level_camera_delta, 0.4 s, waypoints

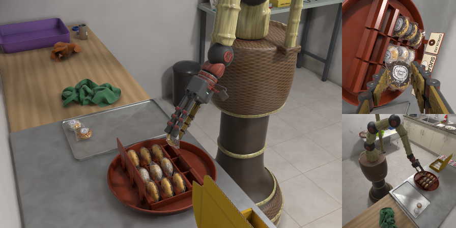R 13 641 922, -50 72 -48, -42 -69 -59, 46. Base. Camera 778, -1 53 85, 100 1 0

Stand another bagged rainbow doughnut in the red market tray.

R541503443534442531499 B500500500
